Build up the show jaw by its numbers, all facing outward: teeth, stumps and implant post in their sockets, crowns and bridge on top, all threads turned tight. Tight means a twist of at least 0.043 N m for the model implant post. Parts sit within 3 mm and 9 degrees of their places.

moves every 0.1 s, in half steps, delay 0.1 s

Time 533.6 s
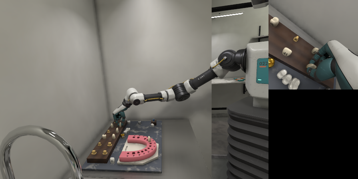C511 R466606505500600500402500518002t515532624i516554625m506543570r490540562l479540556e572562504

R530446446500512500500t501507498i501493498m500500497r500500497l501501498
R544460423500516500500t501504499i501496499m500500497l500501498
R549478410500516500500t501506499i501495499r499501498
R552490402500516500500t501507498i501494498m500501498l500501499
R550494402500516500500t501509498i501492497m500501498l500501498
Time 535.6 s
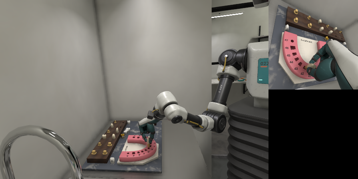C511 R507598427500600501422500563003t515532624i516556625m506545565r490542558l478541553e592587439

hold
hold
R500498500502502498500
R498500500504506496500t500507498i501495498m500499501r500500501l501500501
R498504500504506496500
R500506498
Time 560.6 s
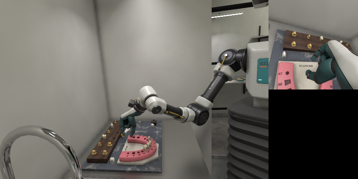C511 R478591437491599486415500553017t515524624i516570626m507543573r490541565l478539559e573578455

R403500551500460500500
R409516548500460502500
R424532542500464502500i499500500
R455546527500472502500
R485544510498480502500
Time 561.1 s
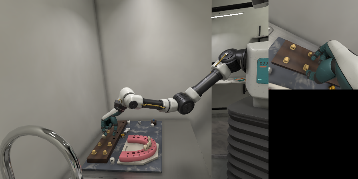C511 R458596448496599484403500525018t515524624i515570626m506543574r490540566l478539559e562568463

R502530500500488502500
R504510500
hold
hold
hold
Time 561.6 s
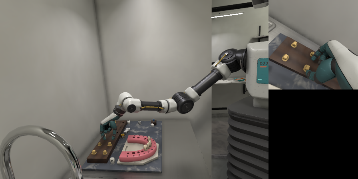C511 R457602449497599484402500518018t515524624i515570626m506543574r490540566l478539559e562567464

R504508498t500501500i500496499
R504520498t500505499i501492498m500500499r500500499l501500499
R504524500t500501500i500497499m500501500r501500500l501500500
R502520500t500504499i500495499m500501499r500500499
R504516500t501507499i501493499m500500497r500500497l500500498
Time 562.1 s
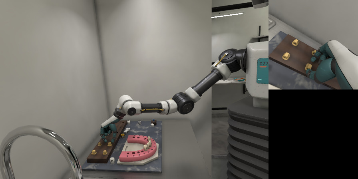C511 R457606449497599484402500518013t515527624i516565624m506543573r490540566l479539559e562568464

R504510498t500509498i501491498
R504504500t499498501i499504501m500500502r500500501l500500501
Rm500500502r500500502l500500502
Rt499493502i498509502m500500502
Rt500502501i500498501m500500501r500500501
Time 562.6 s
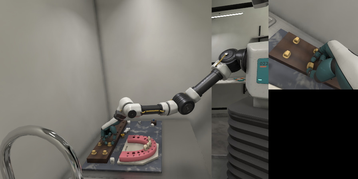C511 R457609448497599484402500518011t515528624i515565625m506543573r490540565l479539559e563568463

Rt500505500
Rt500507500i500494500
Rt500506500i500493500
Ri500494500
Rt500499500i501493500
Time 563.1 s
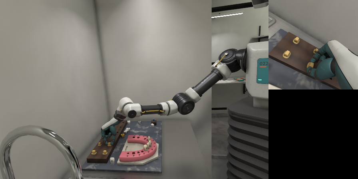C511 R457609448497599484402500518004t515533625i515560626m506543574r490540566l478539559e563568463

Rt501504499i501496499
Rt501509497i501492497m500500498r500501498l501500499
Rt502515495i502490495m500500497r500500497l501500497
Ri502489496
R504482500t501513496i502488496m500500497r500500497
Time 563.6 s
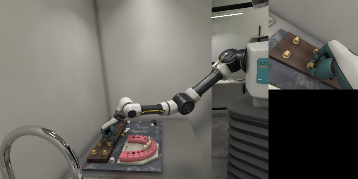C511 R457609449497599484402500518002t515534624i516559626m506543572r490540564l479540557e563568463

R504460500i502487496m500500497r500500497l500500498
R508448501500492500500m500500497l500500498
R520456502498478500500m500500497r500500497l500501498
R533472504500466500500
R541480506500460500500m500500497r500501497l500501498
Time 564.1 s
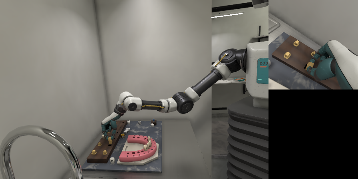C511 R460600449499599483400499505002t515534624i516559626m506544567r490540559l479540554e563569470

R543486505500460500500
R543488505500460498500m500500497l500501498
R541490506500460498500m500500497r500501498l500501498
R541488506498460500500
R543490505498460500500
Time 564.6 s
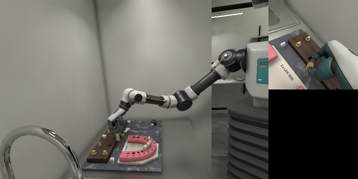C511 R469598450505599484404500473002t515534624i516559626m506544564r490541557l478542552e567569481

R543490505500460500500m500501499r499502499
R541490506500460500500
R541490506500460500500
R543490505500460498500
R543490503498460498500
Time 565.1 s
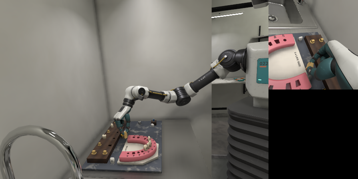C511 R480597452509599487420500440003t515534624i516559626m506545562r490543556l478542551e569566494

R541492504498462500500
R541492506500460500500
R543494505500460500500
R543494503500460498500
R539498504500464498500
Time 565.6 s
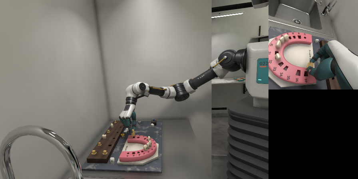C511 R491596454514599491448500414003t515534624i516559626m506545562r490543556l478542551e570560503

R532506502500468500500
R522510502500478500500
R512506501500488500500
hold
hold
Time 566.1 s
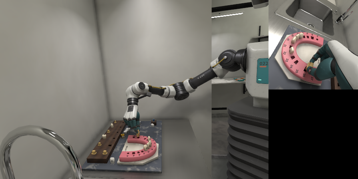C511 R496598455516599494464500407003t515534624i516559626m506545562r490543556l478542551e570560504

hold
R502498502
R502502504498500500500
R502506504
R502508502t502512497
R502508498
R502508498
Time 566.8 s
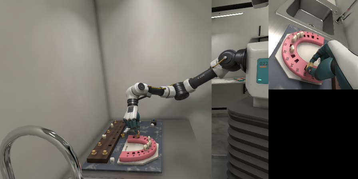C511 R496599456516598493464499407003t515534624i516559626m506545562r490543556l478542551e571560504

R502508498
R502508500
R504508498
R504508498
R504508498
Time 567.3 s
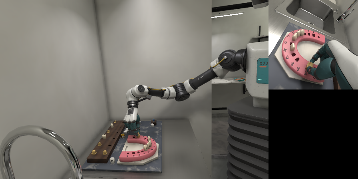C511 R496602455516598493464499407003t516534625i516559626m506545562r490543556l478542551e571562503

R502508500
R502508500
R502506500
hold
R502496500
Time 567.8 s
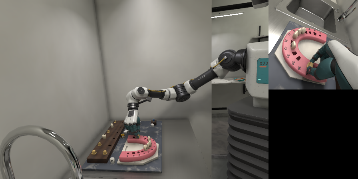C511 R496605455516598493464499407003t516534625i516558626m506545562r490543556l478542551e572563502

hold
hold
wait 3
Rt501510497i501489496
Rt500504499i500495499
Rt500499500i500501500
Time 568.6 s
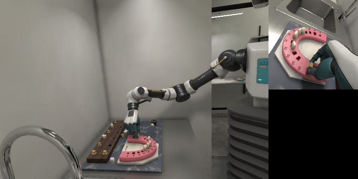C511 R496605455516598493464499407003t516534625i516558626m506545562r490543556l478542551e571563502

Rt500497500i500503500
Rt500495500i500505500
Rt500494499i500507499m500499504r500499504l501498502
Rt499496500i499505500l501497503
Rt499499500m500499508r500498507l501498505
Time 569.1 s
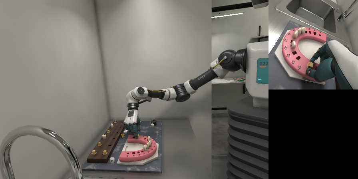C511 R496605456516598493464499407011t516528624i516565626m506544564r490542557l478541552e572563502

R504494498500502500500t499497500i499503500l500499503
R502480498500504500500t500497500i500503500r500500504l500500502
R498464496500510500500m500501503r500500502l500500502
R487460489500520502500i500501500m500500502r500500502
R474470481502530504500m500500502
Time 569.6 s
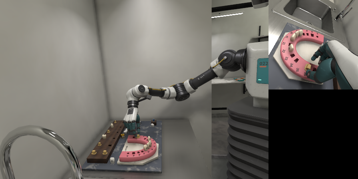C511 R495601455515598492459499409017t515524624i515570626m506544572r490541564l478539557e571561504

R465480476502536504500m500500502r500500502l501500502
R461488472503538506500r500499501
R461494472505538506500r500499501
R461496470504538504500l500500501
R459496472504538504500
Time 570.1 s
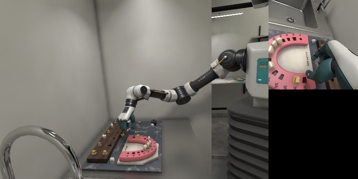C511 R485597449509599491432499426017t515524624i515570626m507544574r490540566l479539559e571565497

R459496472504536504500
R461496472504536504500
R461496472504538504500
R461496474506538503500
R461496472506538503500
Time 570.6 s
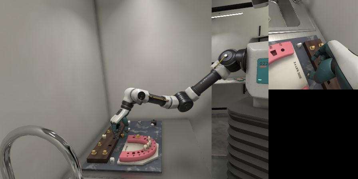C511 R473597442504600492412500453017t515524624i515570626m507544574r490540566l479539559e567571480

R461496472506538503500
R461498472504538502500
R459498472504538502500
R461498474506538501500
R461500472506538501500
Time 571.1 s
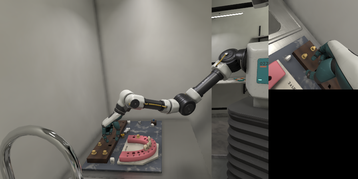C511 R462598435501600495401500485017t515524624i515570626m507544574r490540566l479539559e563568460

R461502474506538501500
R470512479506536501500
R480520484506532501500
R493518491504522500500
R500504498
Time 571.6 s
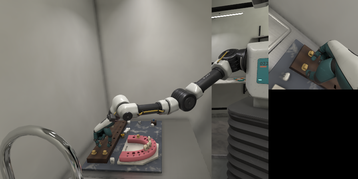C511 R454601430500600500401500516017t515524624i515570626m507544574r490540566l479539560e557556443

hold
hold
hold
hold
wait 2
R506496501
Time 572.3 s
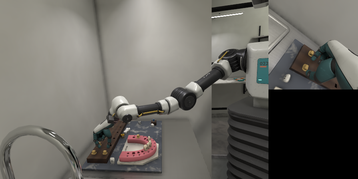C511 R453602430500600500402500518017t515524624i515570626m507544574r490540566l479539560e557555441

hold
hold
hold
R502506498t500502500i500497500
R502518498t501506499i501493499m500500499r500500499l500500499
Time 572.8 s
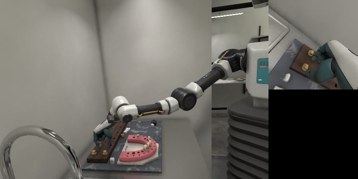C511 R454602430500600500402500518017t515524624i515570626m507544574r490540566l479539560e557555442

R502522498t500503499i500497499m500500501r500501500l501500500
R502520500t500507499i500493499m500500499r500500499l500500499
R504514500t499499500i499502500m500500501r500500501l500500501
R504510500
Rt500497501
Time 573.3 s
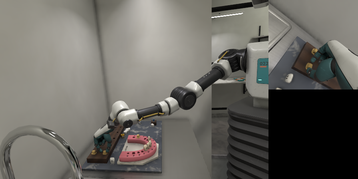C511 R453608430500600500402500518009t515529624i515564625m507544574r490540566l478539559e556554441

hold
hold
Rt500505500i500496500
R506496501t500506500
Rt500506500
Rt500505500i501496500
